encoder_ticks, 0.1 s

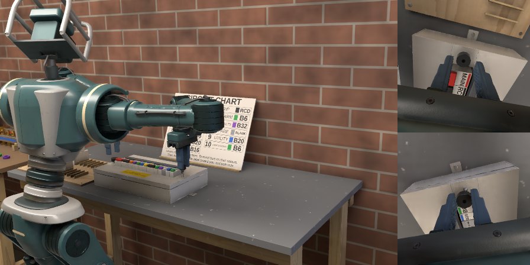R joints 98 79 -101 135 -91 87 -34, 312 -291 101, 0 0 -100, -100 0 0, 23. L joints 101 26 -101 126 -85 79 9, 306 51 107, 0 0 -100, 100 1 0, 34. Torso joints 411. Base. Camera -883 -1242 569, 78 58 -23, 59 -81 -3
3168,2944,899,3588,1015,3037,1663,23,3195,2342,904,3483,1077,2951,2156,34,411,0,0,2048

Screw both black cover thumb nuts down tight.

3166,2948,897,3589,1012,3036,1660,16,3199,2341,897,3483,1077,2945,2204,34,411,0,0,2048
